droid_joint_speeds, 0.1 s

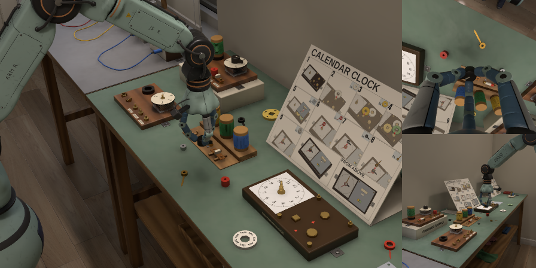R joints 11 24 94 2 51 -92, 491 -99 115, 0 -1 -100, 16 99 -1, 20, tips 0 -16 146, 17 10 146, -15 9 146. Torso joints 221. Camera -102 -1228 979, 38 74 -56, 87 -50 -6

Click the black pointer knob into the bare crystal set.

[-0.53, 0.00, -0.02, -0.15, -0.02, 1.07, 0.96, 0.000, 0.000, 0.000, 0.000, 0.000, 0.000, 0.000, 0.000, 0.000, 0.000]
